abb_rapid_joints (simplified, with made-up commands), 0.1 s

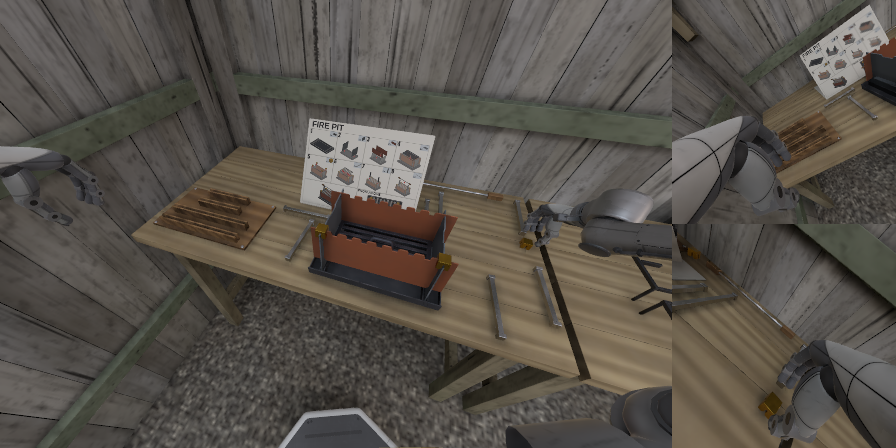R joints 45 94 -82 97 50 -22 64, 577 -644 50, 0 0 -100, 97 -26 0, 46, tips 14 20 134, 25 82 135, 7 82 135, -11 82 132. L joints 72 116 -70 133 92 -45 26, 496 447 302, 0 0 -100, -97 26 0, 39, tips 14 -23 134, 25 -78 136, 6 -78 135, -11 -80 131. Torso joints 763. Base. Camera 134 -6 602, 69 -5 -72, -7 -100 0
T_ROB_R: MoveAbsJ [44.5,94.2,-81.9,96.5,49.8,-21.9,64.1], v10, fine, tool0;
T_ROB_R: g_MoveTo 46.1;
T_ROB_R: Set_thumb [13.5,19.6,133.9];
T_ROB_R: Set_index [25.1,82.0,135.1];
T_ROB_R: Set_middle [7.0,81.7,135.4];
T_ROB_R: Set_ring [-11.1,82.3,131.5];
T_ROB_L: MoveAbsJ [71.8,116.3,-69.8,133.1,92.4,-45.1,25.8], v10, fine, tool0;
T_ROB_L: g_MoveTo 39.2;
T_ROB_L: Set_thumb [14.0,-23.0,134.4];
T_ROB_L: Set_index [24.7,-78.4,135.7];
T_ROB_L: Set_middle [6.2,-78.5,135.4];
T_ROB_L: Set_ring [-11.0,-79.6,131.4];
Set_torso [762.5];
Set_base [0.0,0.0,0.0];

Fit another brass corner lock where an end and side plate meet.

T_ROB_R: MoveAbsJ [42.8,93.7,-79.4,97.1,45.7,-26.6,72.5], v100, fine, tool0;
T_ROB_R: g_MoveTo 46.3;
T_ROB_R: Set_thumb [13.0,19.1,134.5];
T_ROB_R: Set_index [24.5,82.2,135.0];
T_ROB_R: Set_middle [7.0,81.8,135.4];
T_ROB_R: Set_ring [-11.0,81.8,131.4];
T_ROB_L: g_MoveTo 39.4;
T_ROB_L: Set_thumb [14.0,-23.2,134.4];
T_ROB_L: Set_index [24.1,-78.8,135.5];
T_ROB_L: Set_ring [-11.1,-79.5,131.4];
